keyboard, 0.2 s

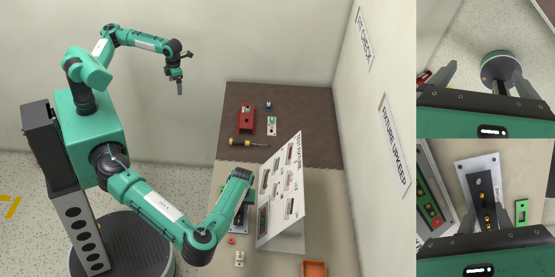R 107 1395 958, -1 100 0, -99 -1 13, 39. L -177 1209 1554, 0 100 0, 39 0 -92, 110. Base. Camera 1437, -1 71 70, 100 2 0

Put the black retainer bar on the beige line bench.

R> r15 x10
